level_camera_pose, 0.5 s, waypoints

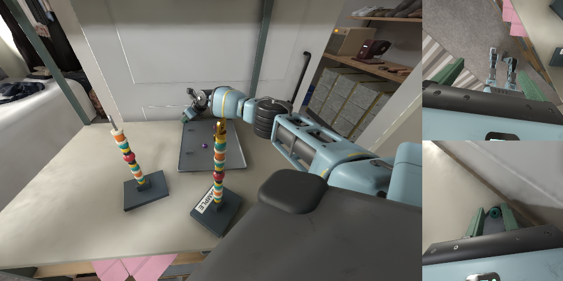R -134 434 690, -57 73 37, 54 -1 84, 33. L -267 178 -62, 0 100 0, 73 0 68, 110. Base. Head -43 40. Camera 465, 0 65 76, 100 0 0
R466609422443573537554499584033 L433545235500600500573500568110 B500500500 E500500

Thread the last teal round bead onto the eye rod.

R467610422 E501500
